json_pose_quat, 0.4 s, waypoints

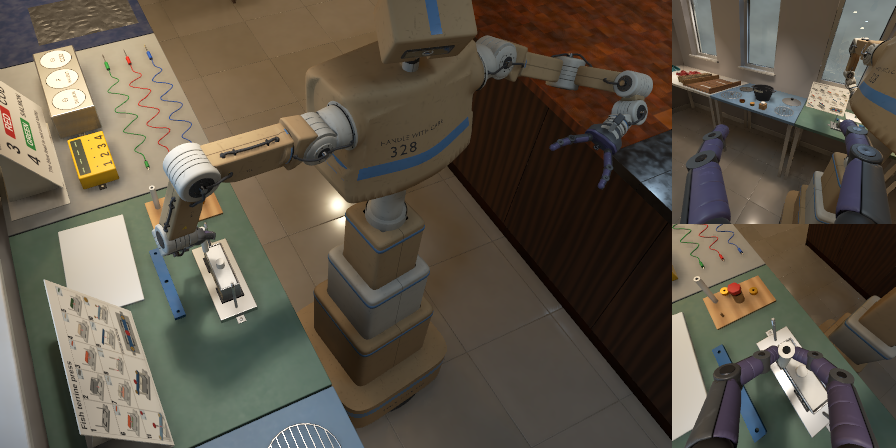R -157 -524 212, -48 46 -75, 69 72 0, 11, tips 0 -12 146, 0 15 146. L 348 300 449, 17 -97 -14, -96 -20 19, 126, tips 0 75 146, 0 -74 147. Base. Camera 864 -828 1528, -50 37 -78, 57 82 3
{"right": {"position": [-0.157, -0.524, 0.212], "rotation": [0.330, -0.347, -0.868, -0.133], "gripper": 0.011, "thumb": [0.000, -0.012, 0.146], "index": [0.000, 0.015, 0.146]}, "left": {"position": [0.348, 0.300, 0.449], "rotation": [0.468, 0.623, -0.425, 0.460], "gripper": 0.126, "thumb": [0.000, 0.075, 0.146], "index": [0.000, -0.074, 0.147]}, "base": [0.000, 0.000, 0.000]}

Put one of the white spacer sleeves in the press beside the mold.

{"right": {"position": [-0.018, -0.505, 0.241], "rotation": [0.292, -0.525, -0.771, -0.210], "gripper": 0.000, "thumb": [0.000, 0.005, 0.138], "index": [0.000, -0.010, 0.134]}, "left": {"position": [0.348, 0.301, 0.449]}}
